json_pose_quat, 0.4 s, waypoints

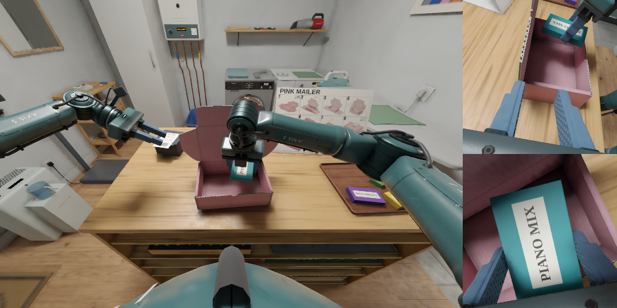R 474 -36 126, 25 -5 -97, -18 -98 1, 69. L 524 227 209, 4 -85 -52, -100 -5 0, 34. Base. Head 0 40. Camera 114 0 485, 77 0 -64, 0 -100 0
{"right": {"position": [0.474, -0.036, 0.126], "rotation": [0.015, 0.987, -0.089, 0.130], "gripper": 0.069}, "left": {"position": [0.524, 0.227, 0.209], "rotation": [0.338, 0.634, -0.600, 0.353], "gripper": 0.034}, "base": [0.000, 0.000, 0.000], "head": [0.001, 0.698]}

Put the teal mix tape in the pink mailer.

{"right": {"position": [0.471, 0.040, 0.098], "rotation": [-0.004, 0.991, 0.030, 0.133], "gripper": 0.059}}
